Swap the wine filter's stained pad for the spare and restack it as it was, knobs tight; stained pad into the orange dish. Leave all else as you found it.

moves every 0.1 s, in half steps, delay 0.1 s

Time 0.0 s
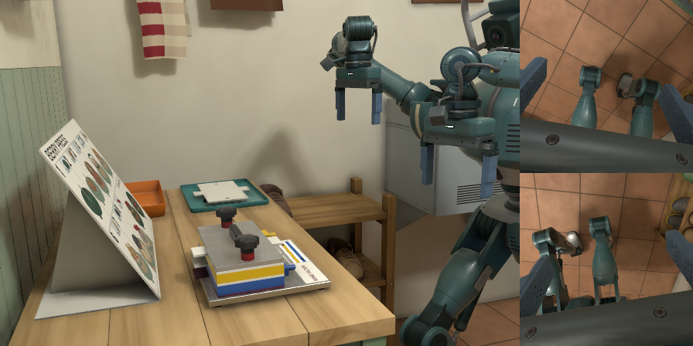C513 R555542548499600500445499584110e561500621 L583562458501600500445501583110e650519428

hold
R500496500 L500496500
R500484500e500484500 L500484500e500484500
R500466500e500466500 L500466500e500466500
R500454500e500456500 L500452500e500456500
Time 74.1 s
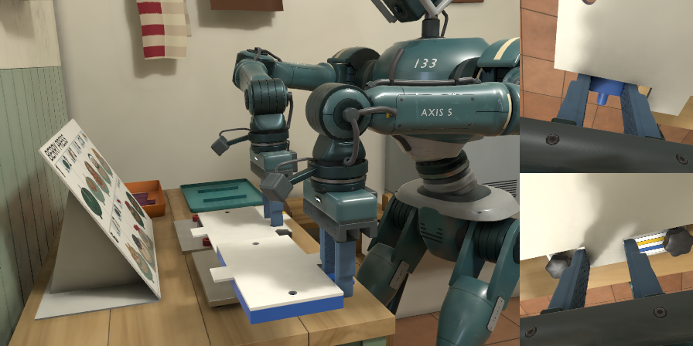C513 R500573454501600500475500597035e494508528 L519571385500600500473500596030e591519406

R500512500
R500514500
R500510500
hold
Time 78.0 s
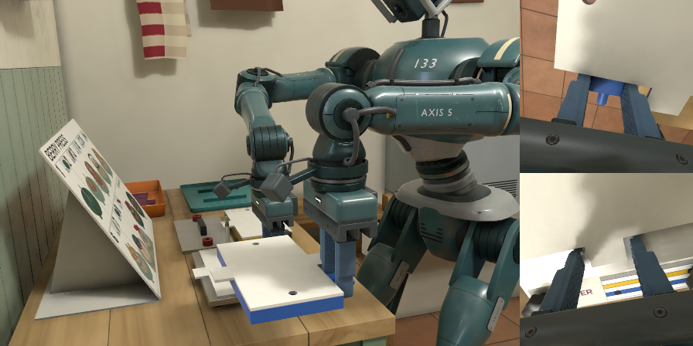C513 R499592454500600500475500597047e494518526 L519571385500600500473500596030e591519406

hold
R502478500
R503454505500500500497
R506434518
R509430535 L499498504
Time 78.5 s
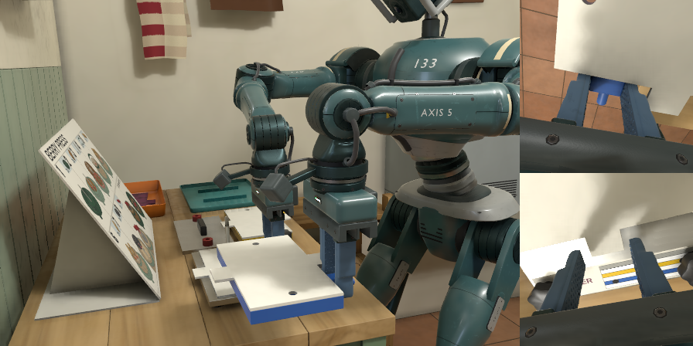C513 R500586455500600500475500597044e493516527 L519571385500600500473500596030e591519406

R508458565500498500500 L494498519
R506488594 L490496537
R503506607e461480594 L484496562
R503508607 L480496580
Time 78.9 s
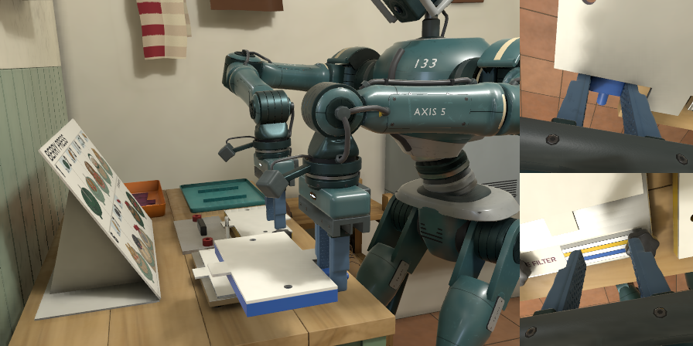C513 R501578470500600500474500597044e487508540 L517571390500600500473500596030e591520406

R505510608 L478496589
R505508608 L475496593
R504510610 L474496597e471494512
R505508608 L474494599
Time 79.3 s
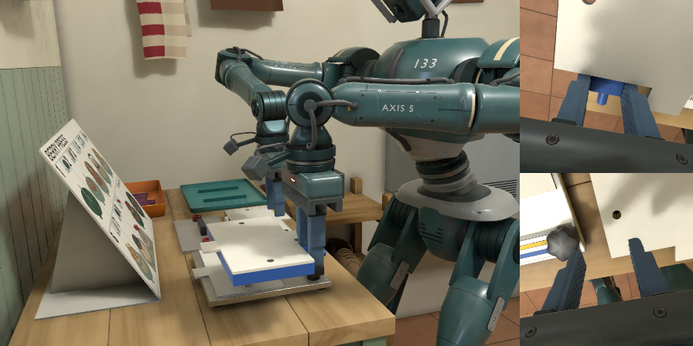C513 R502580493501600500474501597044e481506560 L512570409500600500473500596030e588520407

R505508608502500502500 L474494597
R505508606e506502602 L477496595
R503510603e513500605 L478496589
R503508595 L481498578
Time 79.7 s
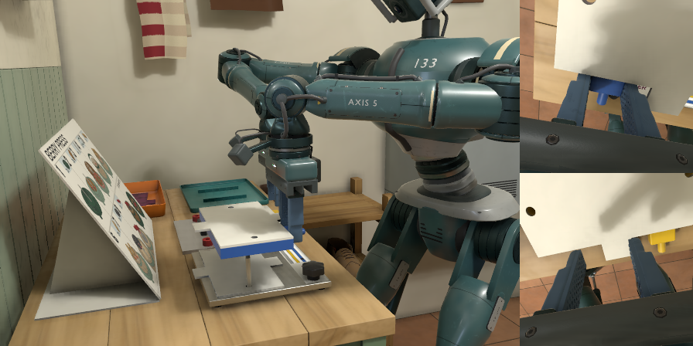C513 R503582516500600500474500597044e480506582 L507570430500600500473500596030e580519411

R504506575500498500500 L486506552
R502502548 L492514527
R501502523 L495512511
R500502508
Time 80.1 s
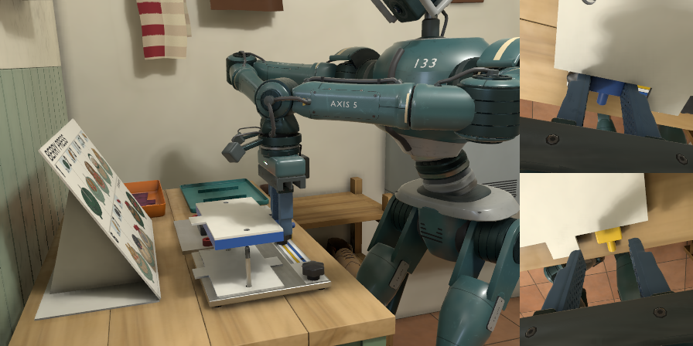C513 R503583530500600499473501596044e484508600 L504572440500600500473500596030e575520415

hold
hold
L500500498
L500504498
L500510500
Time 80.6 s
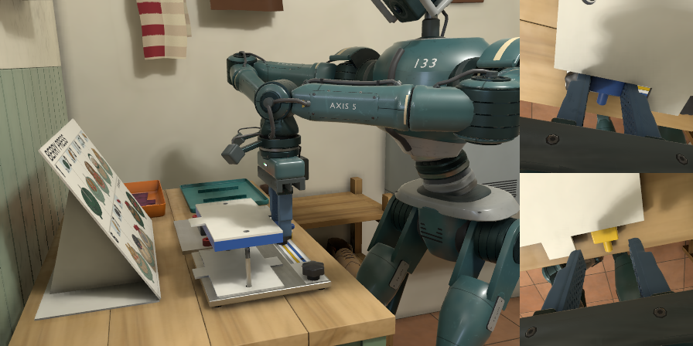C513 R504583531500600500473500596044e485508601 L504572440500600500473500596030e575521415

L500512500
L500508500
hold
hold
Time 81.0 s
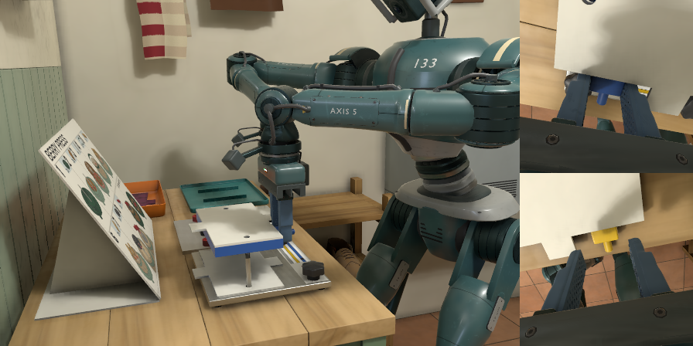C513 R503583531500600500473500596044e484508601 L504574440500600500473500596030e575522415

hold
L500510502
L500520502
L500522500
L500514500
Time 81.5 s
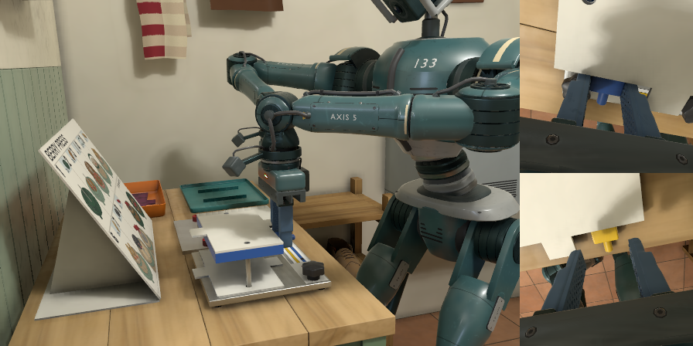C513 R503583531500600500473500596044e485508601 L504577440500600500473500596030e575523415

L500508500
hold
hold
hold
R502516500 L500516500
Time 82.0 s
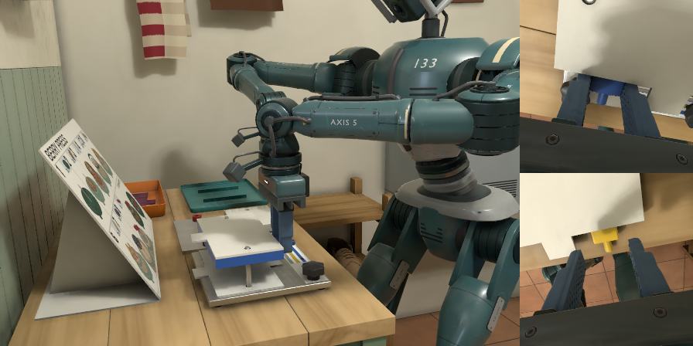C513 R503583531500600500473500596044e485508601 L504579440500600500473500596030e575524415

R504534501 L500534500
R502546500 L500544500
R500550500 L500540500
R498542500 L500530500e498506502
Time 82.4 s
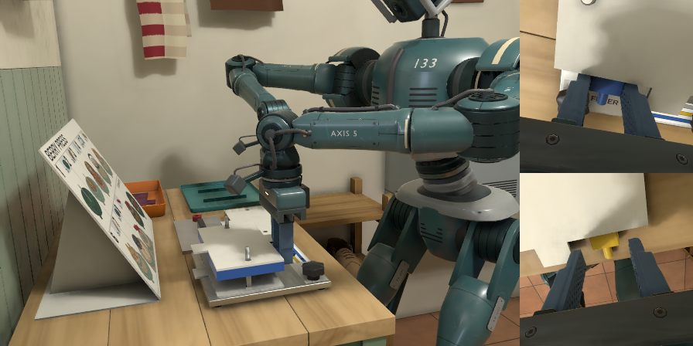C513 R504589531500600500473500596044e484511600 L504585440500600500473500596030e575528415

R496526499 L500518500e500502500
R498512500 L498508502
hold
L500498500
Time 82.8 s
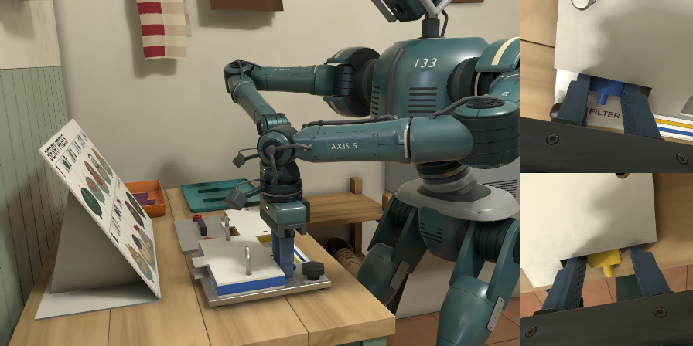C513 R503596531500600500473500596044e483514598 L504590440500600500473500596030e575529416

R500500500500500500460 L502500500500500500514
R500500500500500500460
R500500500500500500460 L500500500
hold
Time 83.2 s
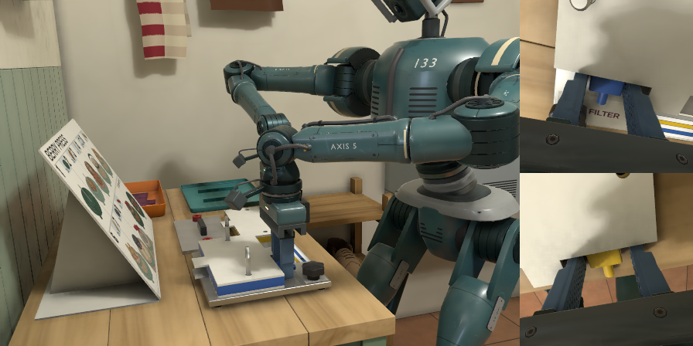C513 R504596531500600500473500596044e483514598 L504590440500600500473500596035e575529416

hold
R500500500500500500460 L500500500
R500500500500500500467
hold
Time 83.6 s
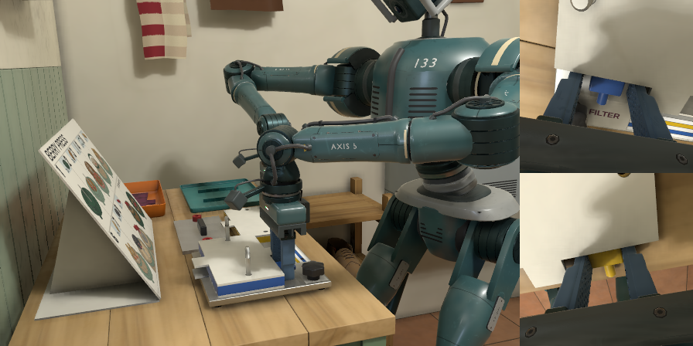C513 R504596531500600500473500596030e483514598 L504590440500600500473500596044e575529416

hold
hold
R500484500 L500480500
R500464502 L500460498
R500436500 L504436491
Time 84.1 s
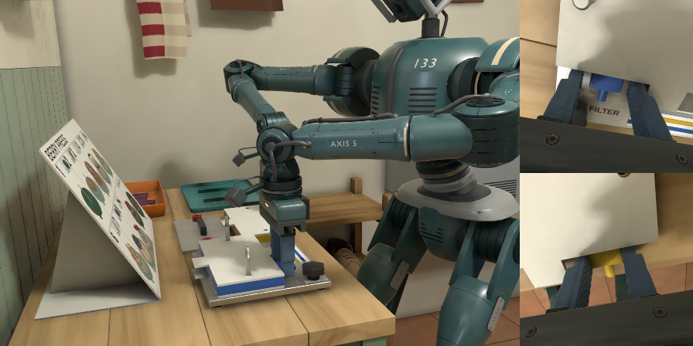C513 R503594531500600500473500596030e483514598 L504588440500600500473500596044e575529415

R500414498e511460515 L509426477
R499402485e508452502 L521438443
R497406469e502452482 L535460409
R492436435 L541476392
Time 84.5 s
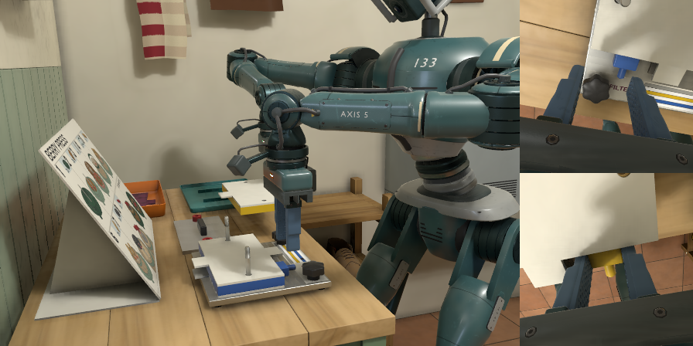C513 R503576529500600500473500596030e485506601 L507574431500600500473500596044e578522412

R487470405 L541482392500502500500
R485492392 L536486404e548490478
R486498390 L531488417e536484484
R486500388 L524490438e527490490
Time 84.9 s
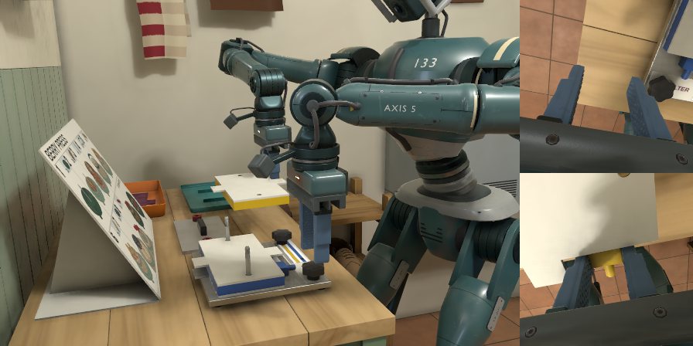C513 R501569509500600501473499596030e481500583 L516570410500600500474499597044e590520406

R486500388 L517496459
R484500388 L509498479
R486500390
R486500396498498500500
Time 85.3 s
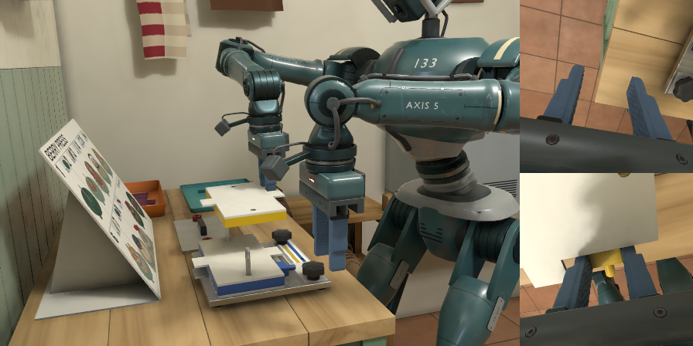C513 R498570485500600501473499596030e482500560 L519570402500600500474500597044e594519405

R486500407
R490510436
R492516463
R495512485
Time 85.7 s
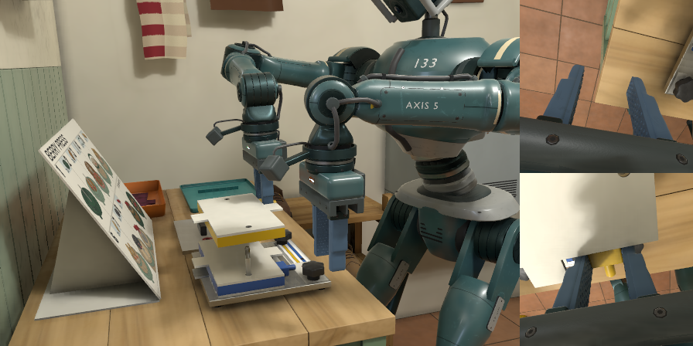C513 R496571468501600501472499596030e486503542 L519570402500600500474500597044e594519405

R497504495
R498500500498500502500
hold
R500500500
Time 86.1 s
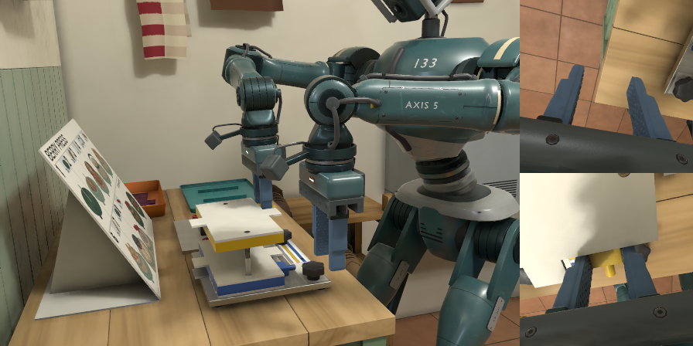C513 R495572467501600500472500596030e487505541 L519570402500600500474500597044e594519405

R502502500498502498500
R503504503499502496500
R502506502
R500508500
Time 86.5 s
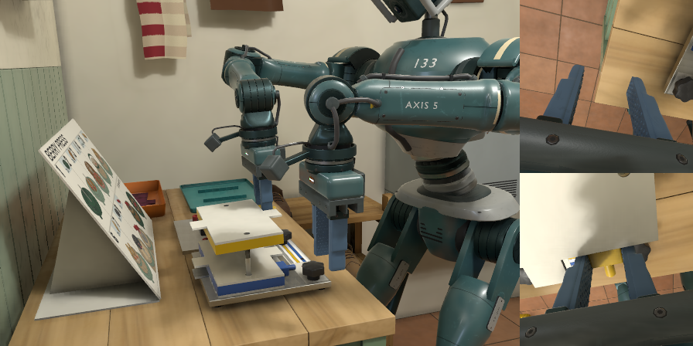C513 R496573468503600500473500596030e486505541 L519570402500600500474500597044e594519405

R500506500
hold
hold
R500510498
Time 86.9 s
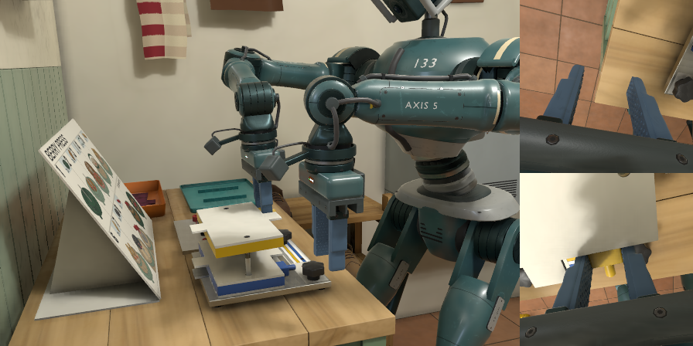C513 R496574468503600500473500596030e486506541 L519570402500600500474500597044e594519405

R498520498
R498522500
R498516500
R500508500
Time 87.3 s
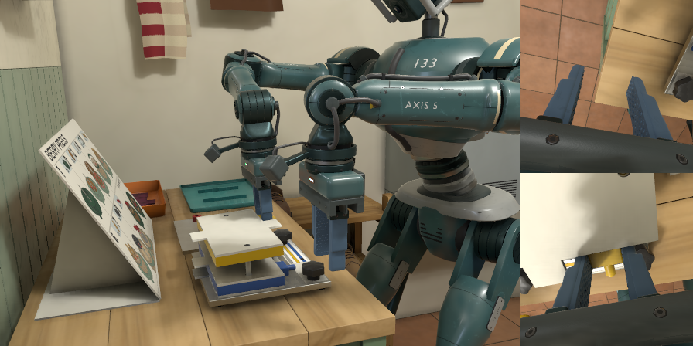C513 R496578467503600500473500596030e486508541 L519570402500600500474500597044e594519405

Re500496498
hold
L500500500
R500500500
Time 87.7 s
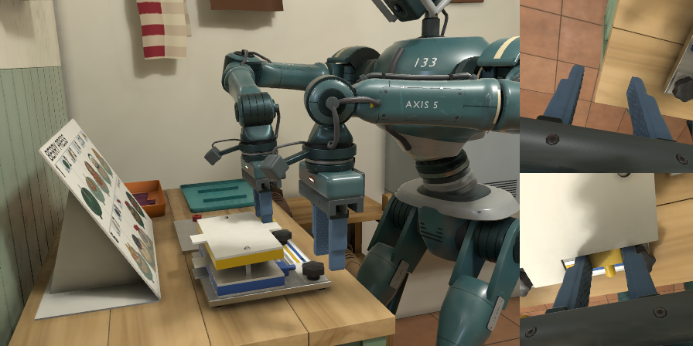C513 R496579467503600500473500596030e486508540 L519569402500600500474500597044e594519405

R500514500
R500530500
R500532500
R498524498500500500514
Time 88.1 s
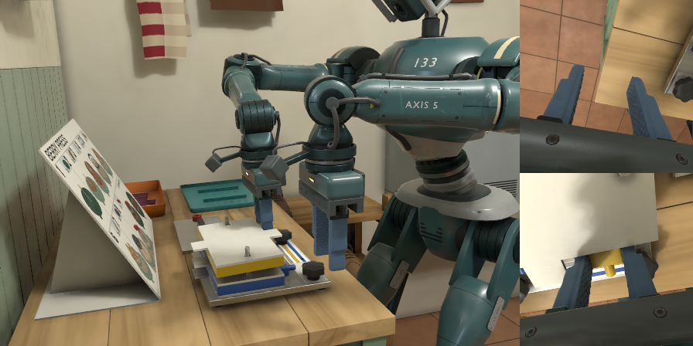C513 R496583468503600500473500596030e486510540 L519570402500600500474500597044e594519405

R498510498
R500504500
hold
hold
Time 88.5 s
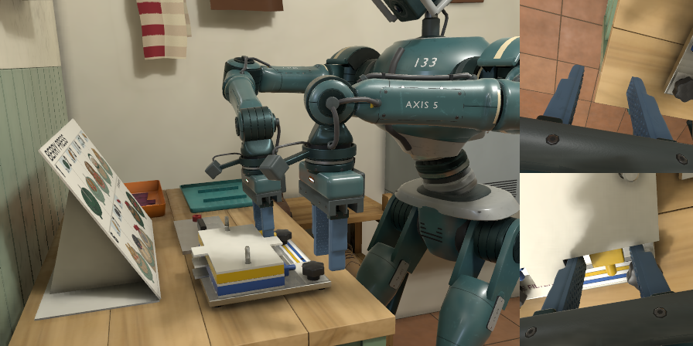C513 R496585467503600500473500596044e486512539 L519569402500600500474500597044e594519405

hold
R502480502
R503456505500502500492
R495436511500510500500
R487436522500524500500 L500500502500502500507
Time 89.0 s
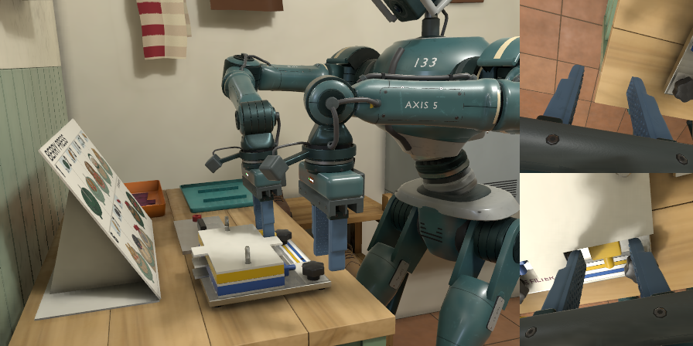C513 R496581468503600500474500597042e486509540 L519569402500600500474500597044e594519405

R461462545500552500500e487468550 L498504516500514500500
R440498565502578500500e481482565 L498508534500528500500
R428516574502590500500e480496571 L496514556500544500500
R426518576502594500500e483498574 L496520573500560500500
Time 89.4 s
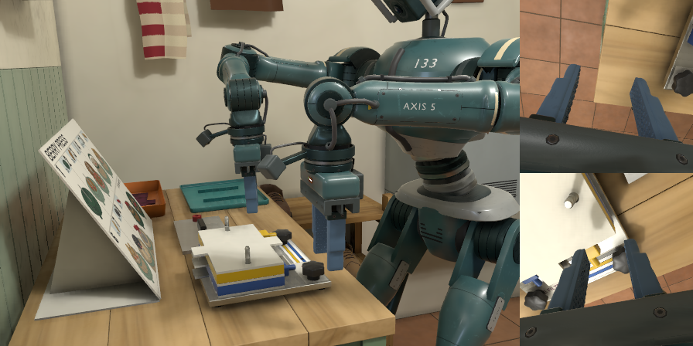C513 R488573476502600499509500600036e483503551 L519570406500600500484500599051e594520405

R427518578502594500500 L496524583500570500500
R430518574502592500500 L495522585500570500500
R431518571504588501500 L496520583500568500500
R436516566504582501500 L496520575500560500500
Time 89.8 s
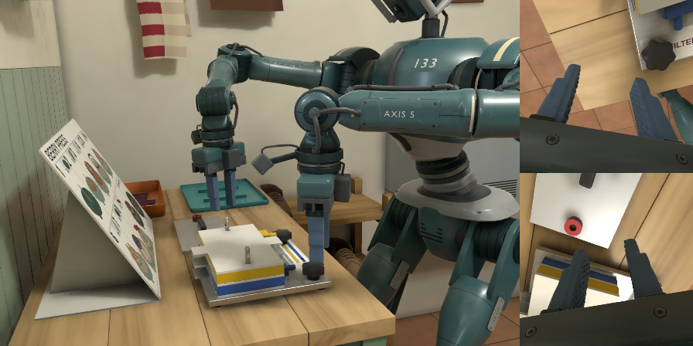C513 R473577493501600499571500570036e480504566 L518575423500600500532500595051e591522406

R449512552502564500500 L496516556500546500500
R467508536502542500500 L498510538500532500500
R484504517502522500500 L500504518500516500500
R495502505 L501502504
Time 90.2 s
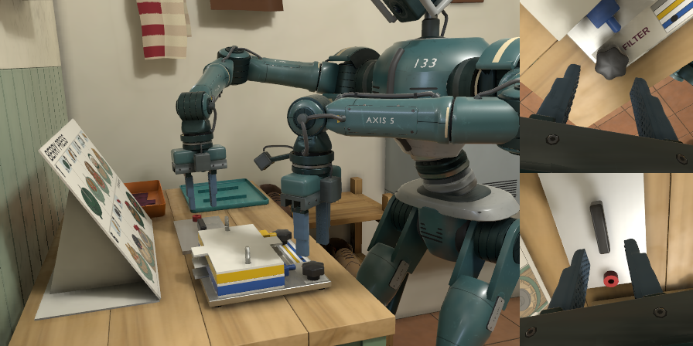C513 R462580504501600500596500529036e480505575 L517578435500600500564500577051e586524408

hold
hold
R498516502 L500522498e500502500
R495534503e498510498 L501544496
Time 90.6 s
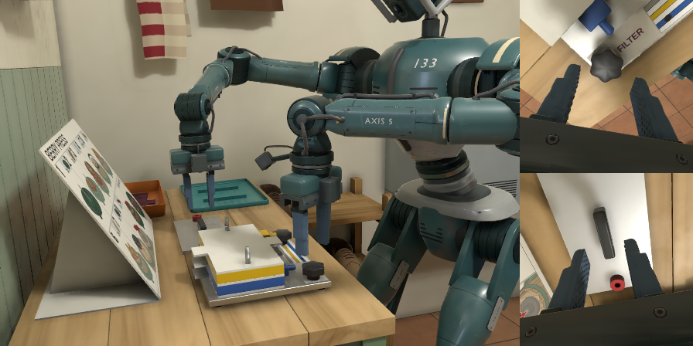C513 R461580505500600500596500526036e480505575 L517578436500600500565500576051e586524408

R495548503500502500500e497514493 L500550498
R498550500 L500542500
R502544500 L500526500
R500528500 L500510500
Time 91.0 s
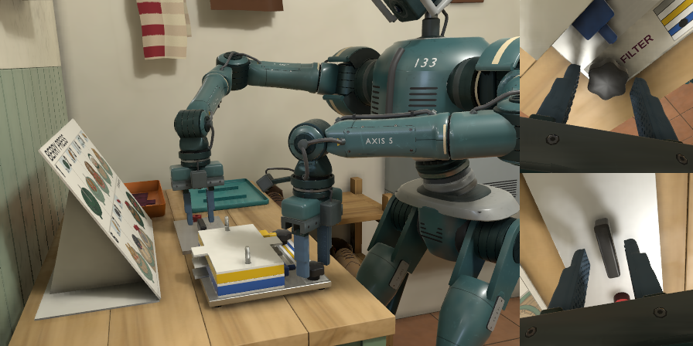C513 R460590506500600500597500526036e479508574 L517589436500600500565500576051e586527408

R500512498
R500504500
hold
R500500500500500500465 L500500500500500500460
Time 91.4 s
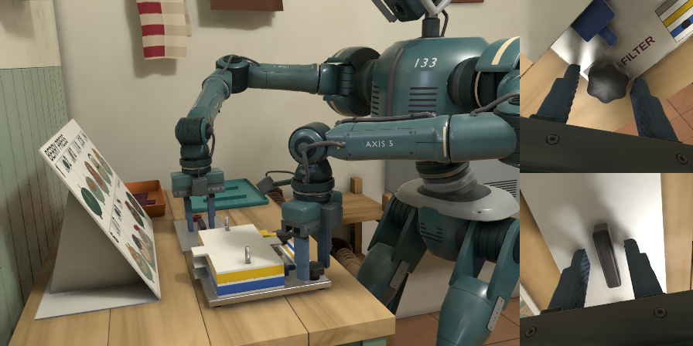C513 R460593506500600500597500526036e479510573 L517589436500600500565500576051e586528409

L500500500500500500460
L500500500500500500460
L500500500500500500460
L500500500500500500490
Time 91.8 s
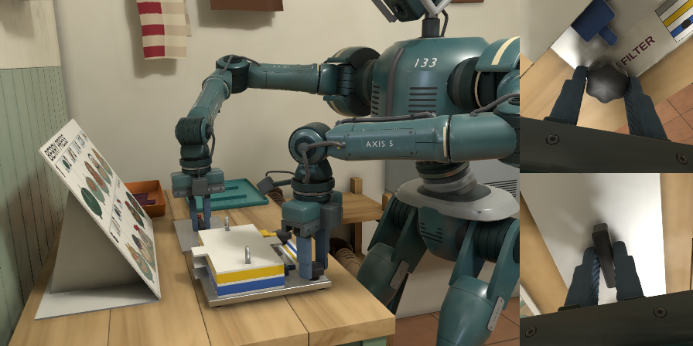C513 R460593506500600500597500526014e479510573 L517589436500600500565500576037e586528408

L500500500500500500490
L500498500500500500490
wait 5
R500484500 L500478500
R500466500 L503452497
